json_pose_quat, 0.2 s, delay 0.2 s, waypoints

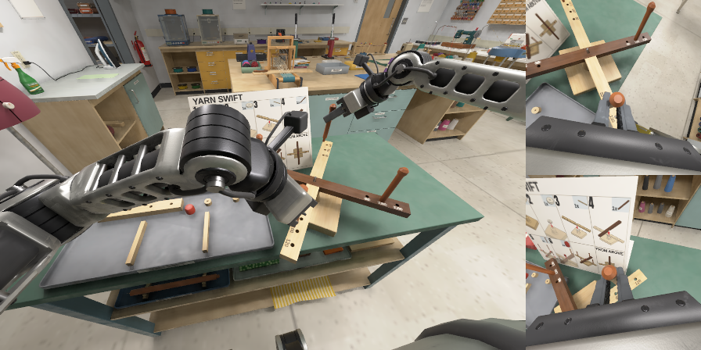R 585 -335 225, 60 32 -73, 48 -88 0, 13. L 308 -131 205, 20 -59 -78, -95 -31 0, 13. Base. Head -13 43. Camera 121 -19 462, 72 -16 -68, -22 -98 0
{"right": {"position": [0.585, -0.335, 0.225], "rotation": [0.091, -0.903, -0.228, -0.353], "gripper": 0.013}, "left": {"position": [0.308, -0.131, 0.205], "rotation": [0.194, 0.765, -0.553, 0.268], "gripper": 0.013}, "base": [0.000, 0.000, 0.000], "head": [-0.219, 0.745]}

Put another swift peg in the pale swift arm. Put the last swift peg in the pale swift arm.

{"right": {"position": [0.587, -0.351, 0.199], "rotation": [0.085, -0.905, -0.223, -0.352], "gripper": 0.000}, "left": {"position": [0.304, -0.140, 0.199], "rotation": [0.195, 0.765, -0.552, 0.269], "gripper": 0.000}, "head": [-0.218, 0.744]}
